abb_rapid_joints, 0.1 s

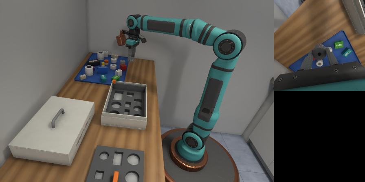R joints 22 -2 99 0 82 -12, 599 -221 985, 0 0 -100, 18 98 0, 43. Base. Camera 322 850 1442, 16 -82 -55, -96 -26 12
MoveAbsJ [22.3,-1.6,98.9,-0.1,82.3,-11.7], vmax, fine, tool0;
g_MoveTo 42.6;
Set_base [0.0,0.0,0.0];

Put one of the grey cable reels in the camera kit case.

MoveAbsJ [16.7,-6.5,103.8,-0.2,82.3,-3.5], vmax, fine, tool0;
g_MoveTo 36.9;
